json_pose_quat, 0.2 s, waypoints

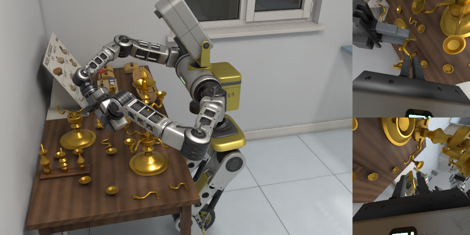R 443 86 1017, -40 61 -69, -79 14 59, 28. L 454 156 1033, 26 -59 -76, -39 66 -64, 8. Base. Camera 484 1371 1743, -21 -84 -50, -97 25 -1
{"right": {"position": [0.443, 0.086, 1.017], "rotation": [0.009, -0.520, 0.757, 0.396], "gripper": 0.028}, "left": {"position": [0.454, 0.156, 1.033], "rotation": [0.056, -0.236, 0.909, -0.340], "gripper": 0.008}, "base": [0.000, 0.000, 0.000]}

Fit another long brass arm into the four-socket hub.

{"right": {"gripper": 0.000}, "left": {"position": [0.454, 0.156, 1.034], "rotation": [0.056, -0.236, 0.908, -0.341], "gripper": 0.000}}
